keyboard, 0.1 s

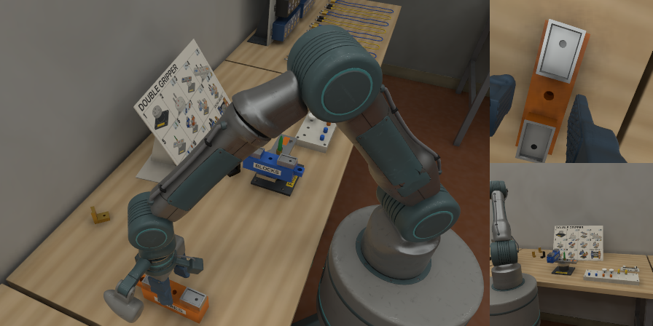R -145 769 424, 0 100 0, -41 0 -91, 55. Base. Camera 1695, 2 67 74, 100 -3 0

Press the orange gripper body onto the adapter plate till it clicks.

> f8
